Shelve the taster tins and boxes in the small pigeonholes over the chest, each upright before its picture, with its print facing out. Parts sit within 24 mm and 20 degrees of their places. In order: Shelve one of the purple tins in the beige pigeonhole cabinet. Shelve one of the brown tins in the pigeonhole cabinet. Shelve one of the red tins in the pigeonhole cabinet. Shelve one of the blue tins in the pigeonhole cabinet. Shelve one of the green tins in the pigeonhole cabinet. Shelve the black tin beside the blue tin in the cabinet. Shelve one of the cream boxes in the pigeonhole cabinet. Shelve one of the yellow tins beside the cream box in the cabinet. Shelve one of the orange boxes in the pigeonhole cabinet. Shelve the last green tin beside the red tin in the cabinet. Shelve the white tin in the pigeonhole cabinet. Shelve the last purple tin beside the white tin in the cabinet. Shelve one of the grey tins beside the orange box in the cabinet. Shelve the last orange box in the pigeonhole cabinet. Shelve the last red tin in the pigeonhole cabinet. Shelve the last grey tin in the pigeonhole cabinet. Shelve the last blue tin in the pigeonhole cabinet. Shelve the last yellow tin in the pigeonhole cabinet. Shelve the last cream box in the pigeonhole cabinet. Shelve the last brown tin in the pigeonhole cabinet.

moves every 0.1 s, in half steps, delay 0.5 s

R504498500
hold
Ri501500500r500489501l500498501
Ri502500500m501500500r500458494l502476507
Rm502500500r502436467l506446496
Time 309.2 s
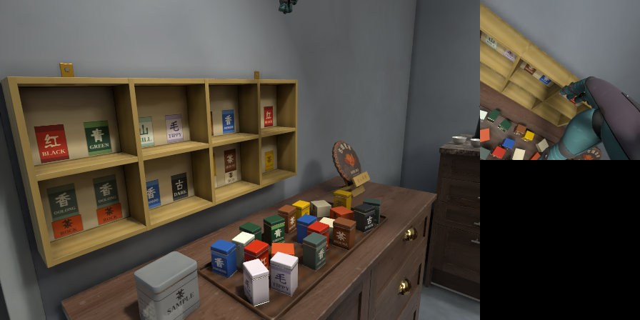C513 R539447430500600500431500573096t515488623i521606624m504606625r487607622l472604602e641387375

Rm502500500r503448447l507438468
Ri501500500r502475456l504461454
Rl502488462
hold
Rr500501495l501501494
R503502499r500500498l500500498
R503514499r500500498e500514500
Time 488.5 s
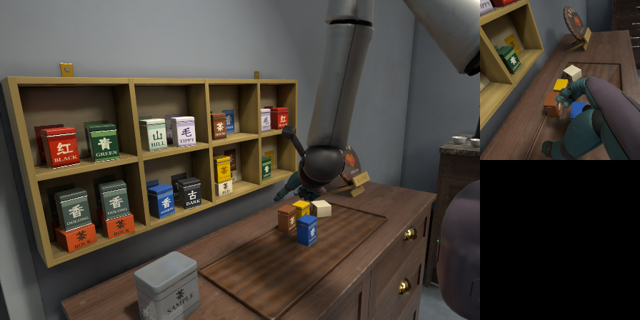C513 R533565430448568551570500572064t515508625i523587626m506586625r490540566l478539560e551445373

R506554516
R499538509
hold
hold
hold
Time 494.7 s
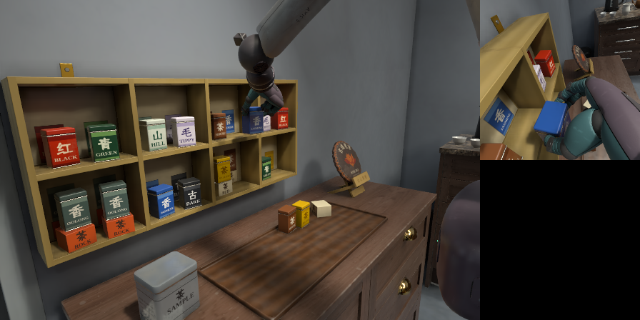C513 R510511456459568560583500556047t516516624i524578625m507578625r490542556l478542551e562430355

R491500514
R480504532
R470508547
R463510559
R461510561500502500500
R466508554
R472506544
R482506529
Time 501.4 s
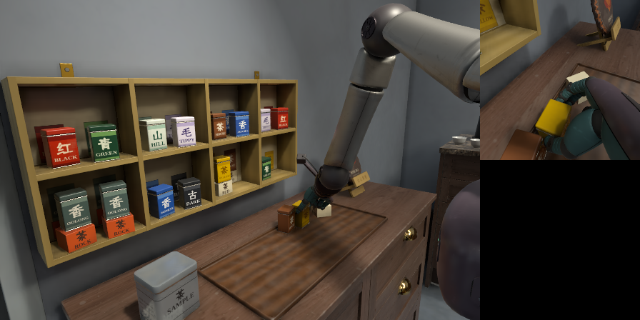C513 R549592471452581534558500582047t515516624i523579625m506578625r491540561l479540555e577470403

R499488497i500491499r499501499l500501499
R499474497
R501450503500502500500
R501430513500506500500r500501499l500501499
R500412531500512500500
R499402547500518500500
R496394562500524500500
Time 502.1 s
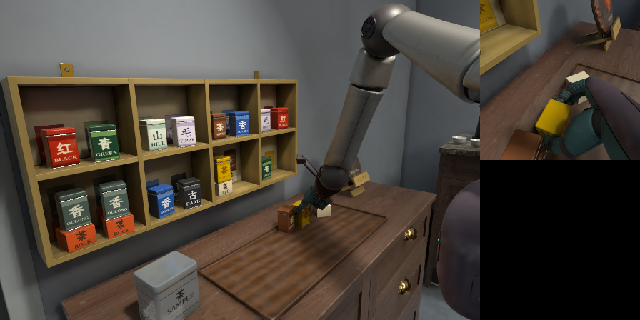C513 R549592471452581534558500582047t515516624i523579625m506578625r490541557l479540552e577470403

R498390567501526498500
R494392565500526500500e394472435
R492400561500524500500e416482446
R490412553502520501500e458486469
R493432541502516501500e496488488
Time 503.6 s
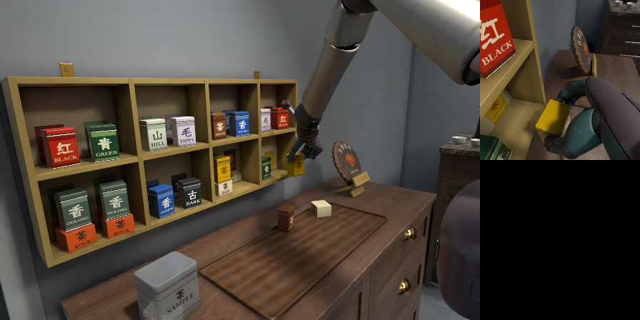C513 R548554492463581545577500563047t515516624i524579625m506578625r490542556l478542551e559453387

R469508542502502501500
R457508553
R451508559
R457508553500502500500
R464508546
R476508530
R487506518t502515498i499492499m500493499r500501500
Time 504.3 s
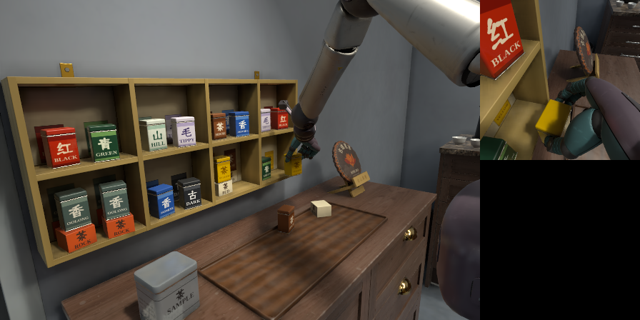C513 R545555495463581545577500563047t515516624i524579625m506578625r490542556l478542551e560455389

R493506507t501507500i499496500m500497500
R499508502t500499500i500501500m500501500r500499500
Rt500497500i500503500m500503500r500499500
Rt500496500i500505500m500505500
Ri500504500m500504500
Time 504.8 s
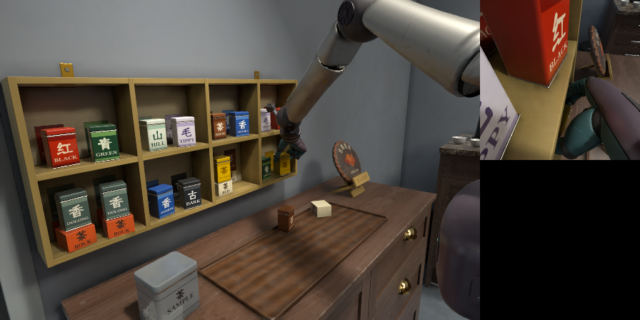C513 R537557506464581546578500562047t515516624i524579625m506578625r490542556l478542551e562465396

Rt500497500i500502500r500499502l500499501
Rr500499506l501497503
Rt500499500r500500505l500499504
R503498495r500499503l500499503
R509498486r500500502l500501504
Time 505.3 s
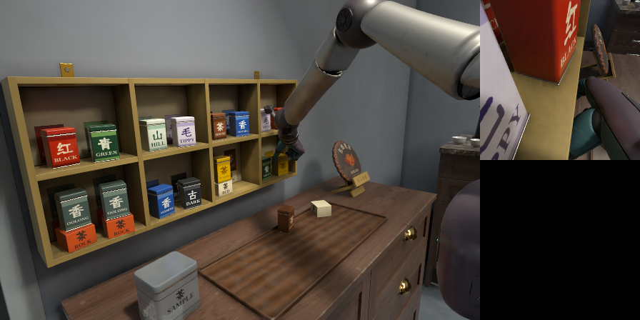C513 R536558507464581546578500562053t515513625i524582626m507581625r490542556l478542551e561467397

R519496474t500501500r500500502l501499505
R536490454r500500502
R550484439502496501500r500500502e488446459
R564478441503484502500r500500502e483442452
R564476451503474502500t500494500i500506500m500506500r500500502e485450457
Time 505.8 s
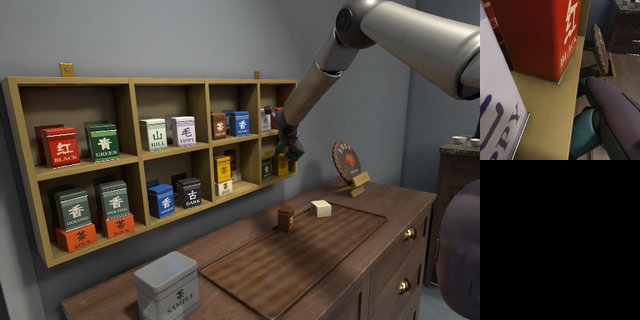C513 R536559507464581546578500562058t515510625i524584626m507583625r490541561l478540554e561467397

R555482466501470503500e516462479
R542490479498470503500
R535496489498472503500
R528492497501472503500
R526490500502472504500
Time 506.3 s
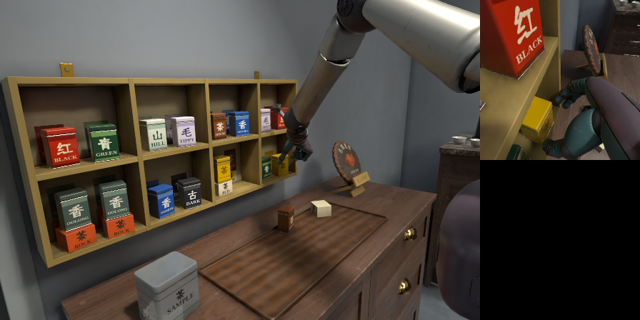C513 R541557500463581546578500563058t515511625i524584626m507583625r490541564l479539559e560459391

R526488500502470504500
R535494501504462505500
R545498500504454505500
R557508503505444508500
R571518504504436512500
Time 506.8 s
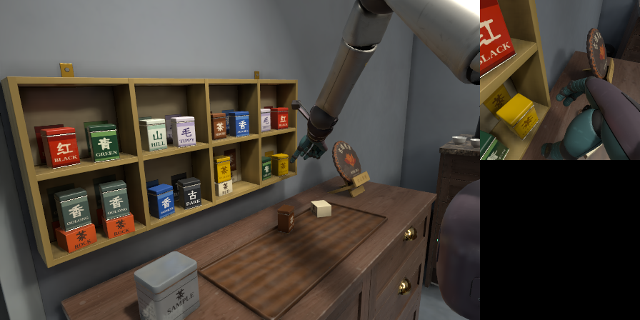C513 R551555495452580537563501578069t515505625i524589626m507589625r490541565l479539559e572452391

R584542506505432515500
R600572507505430518500
R606600505505434518500
R599622501504446517500
R578632497501458513500
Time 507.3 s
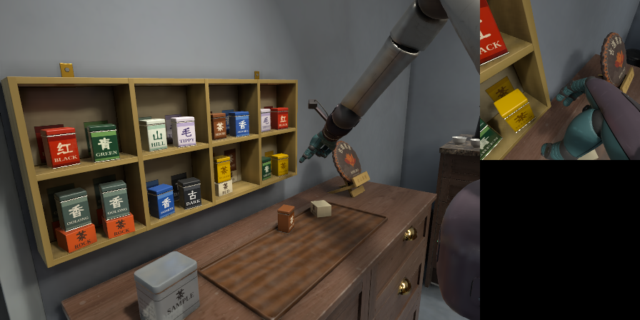C513 R557555494442578524540501592070t515505625i524589626m507589625r490541565l479539559e604456396

R545626493501474510500
R517610492501484506500
R500582493
R494552494
R495526497500500500500
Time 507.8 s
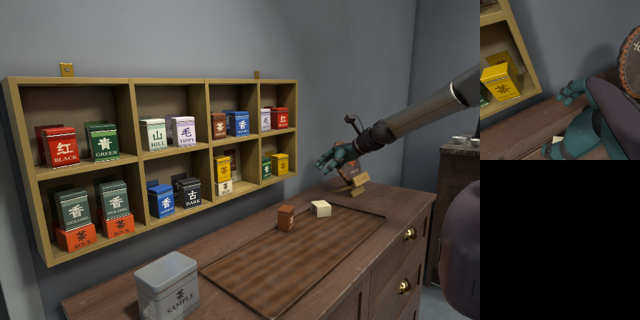C513 R574568495430571497496501600070t515505625i524589626m507589625r490541565l479539559e641493395

hold
hold
R499500497
hold
hold
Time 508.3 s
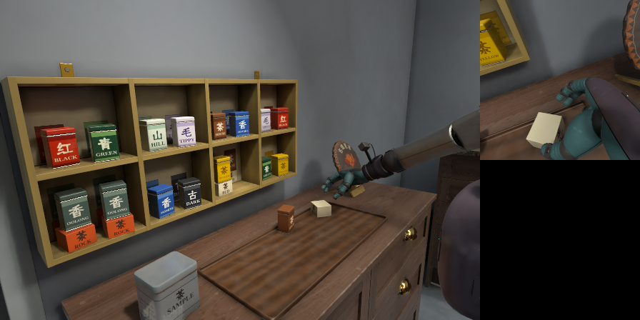C513 R579589494428568488483500599070t515505625i524589626m507589625r490541565l479539559e641516396

hold
R499496497
hold
hold
R499496497
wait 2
R495504497
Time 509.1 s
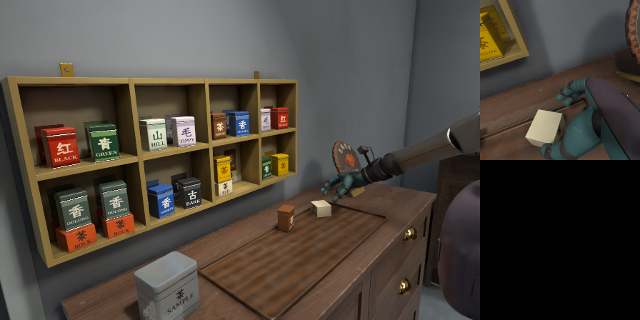C513 R578590494428568488484500599070t515505625i524589626m507589625r490541565l479539559e640517397

R490512496
R483526494
R480536494
R480542494
R484542495t500504500i500495500m500495500
R489536495t500510500i500489500
R493530496m500495500
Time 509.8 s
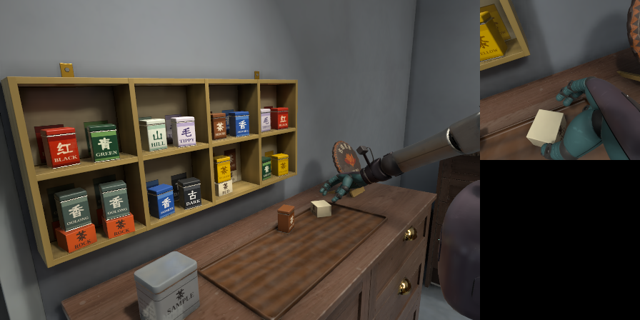C513 R578591494428568488484500599070t515505625i524589626m507589625r490541565l479539559e640517397

Rt500503500i500496500m500495500
Rt500497500i499500500m500495500
Rt500502500i499498500m500499500
R499500497t500508499i500496499m500499499r500500498l500500498
Rt501512499i500494499m499497499r500500497
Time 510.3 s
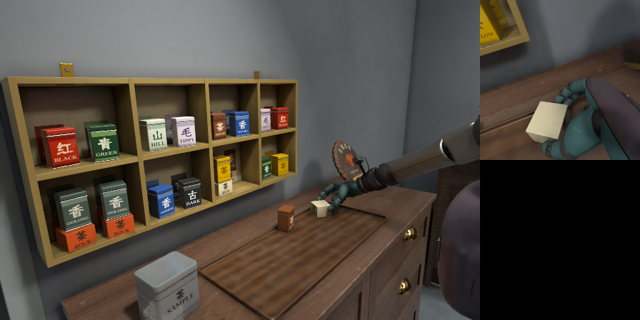C513 R574599493428568488484500599058t515510625i524582626m507585625r490541565l479539559e637523398

Rl501500497
R499492497t501511499i499491499m500493499r500500497
R499482497r500500497l501501497
R499460497
R499434497t500512499i500493500r500500497l500500498
R493412493500506500500m500496500l500500498
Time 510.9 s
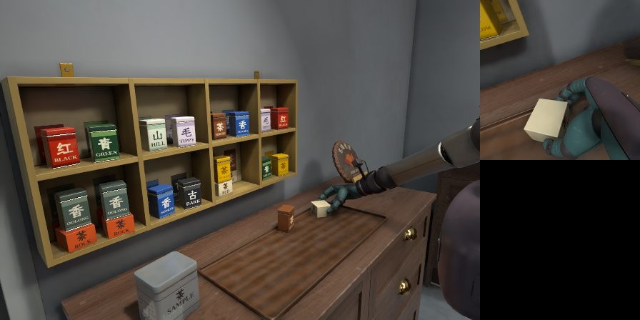C513 R574601493428568488484500599054t515512624i524581625m507582625r490541564l479539558e636524398

R482402487500514500500r499501497l500500498
R462400474500528500500
R443404459500542500500t502512499i499493499m499495499l500501498
R419408444500556500500
R399408431500566500500r500501499l500501499
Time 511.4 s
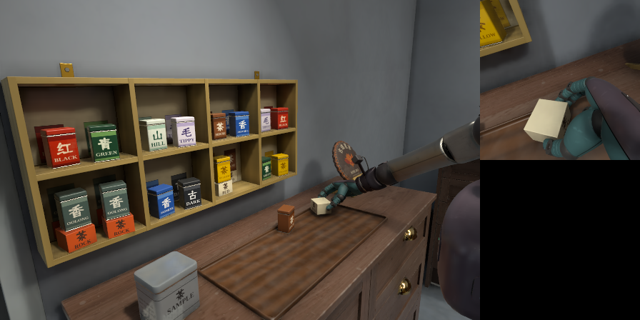C513 R574598493428568488484500599053t515512624i523579625m507580625r490541560l479540555e638521398

R382412421500572500500
R370418413500576500500e393372531
R363432406500578500500e366404543
R354446402498576499500e341442553
R350466400498570499500e324480557
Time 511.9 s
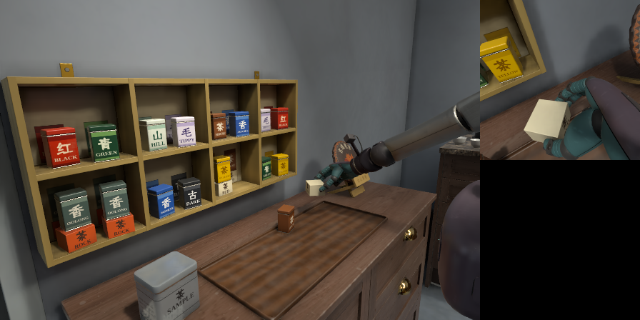C513 R566578489427568503504500600053t515512624i524579625m506580625r490541557l479541552e644500395

R351484403499562497500e321510555
R363498413499550497500e327532544
R382508425499540497500e351542533
R409512442500528500500e378540520
R436514459500518500500e414534512
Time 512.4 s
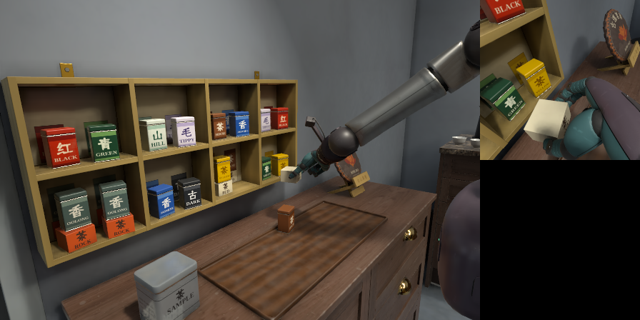C513 R541562475437567538552500586053t515512624i523579625m506580625r490542556l478541551e625477400

R461510475500510500500
R480504487500506500500
hold
hold
hold
